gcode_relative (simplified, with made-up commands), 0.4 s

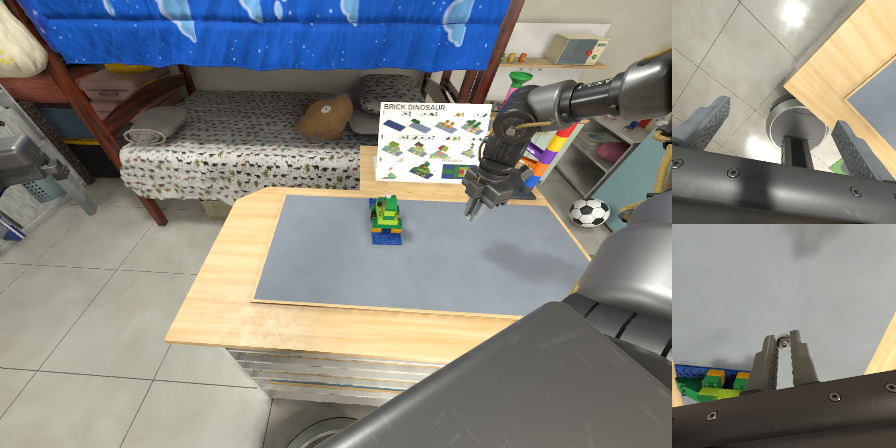R 420 -597 159, -1 -1 -100, -99 14 1, 15. L 591 258 361, 0 0 -100, 0 -100 0, 110. Base. Head -26 46. Camera 122 -36 649, 63 -30 -72, -44 -90 0

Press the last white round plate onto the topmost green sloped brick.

T1 G91 G1 X89.9 Y77.2 Z18.2 A0.3 B0.1 C-11.4 S6.7
